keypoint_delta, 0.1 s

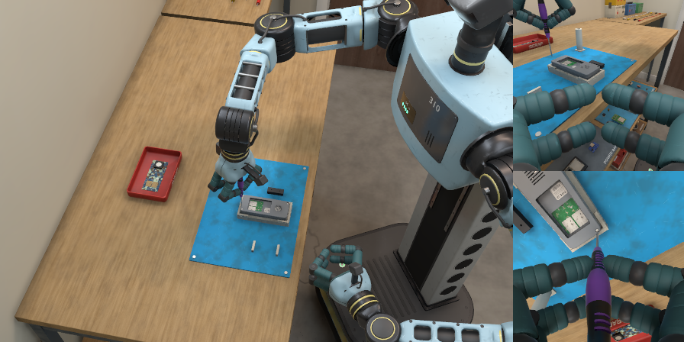R -48 1048 769, -3 100 2, -70 -1 -71, 3, tips 18 -10 107, 19 9 107, -19 5 109, -19 -4 109. L 148 1059 616, -42 12 90, 91 0 42, 3, tips 19 10 109, 19 -10 109, -19 -10 109, -19 10 109. Base. Camera 1135, 0 79 62, 100 0 0

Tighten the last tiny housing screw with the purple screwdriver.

R498499499494501496506500498t499510493i509485486m500482484r500518483 L500500500496500498504500501t500500499i500500500m500500500r500499500
